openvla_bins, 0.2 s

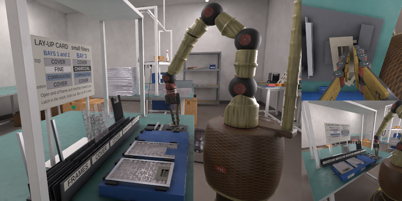R 159 133 1246, 16 98 12, 99 -15 -5, 7. Base. Camera 1152, -2 -98 -17

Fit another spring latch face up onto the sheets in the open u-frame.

124 108 115 128 128 128 0 128 128 128
